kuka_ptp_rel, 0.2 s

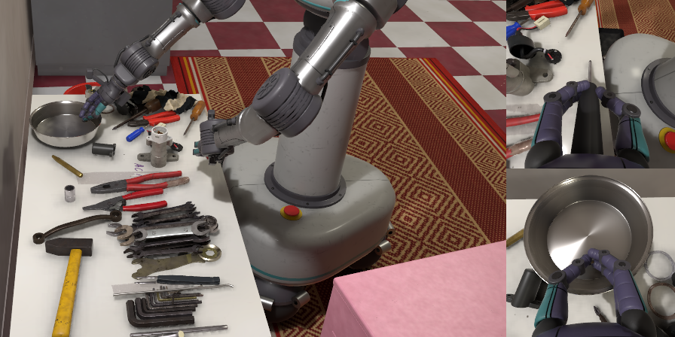R joints 48 2 88 14 -141 -10 139, 478 -133 42, 67 7 -74, 11 -99 0, 0, tips 0 -4 96, 8 3 97, -8 5 97. L joints 46 30 73 79 -52 -21 -6, 231 19 48, -9 -74 -67, -99 12 0, 9, tips 0 11 95, 8 -6 95, -8 -12 96. Torso joints 15. Camera 475 1153 838, -24 -78 -58, -97 21 11

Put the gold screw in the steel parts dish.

R: GRIP(0.3)
R: SET_thumb({thumb_x 0.0, thumb_y -1.0, thumb_z 0.0})
R: SET_index({index_x 0.0, index_y 1.3, index_z 0.6})
R: SET_middle({middle_x 0.0, middle_y 1.1, middle_z 0.1})
L: PTP_REL {A1 -3.37, A2 -0.64, A3 3.35, A4 -4.56, A5 1.60, A6 -2.75, A7 -4.95}
L: GRIP(0.0)
L: SET_thumb({thumb_x 0.0, thumb_y 3.6, thumb_z 1.5})
L: SET_index({index_x 0.0, index_y -2.1, index_z 0.9})
L: SET_middle({middle_x 0.0, middle_y -2.9, middle_z 1.8})
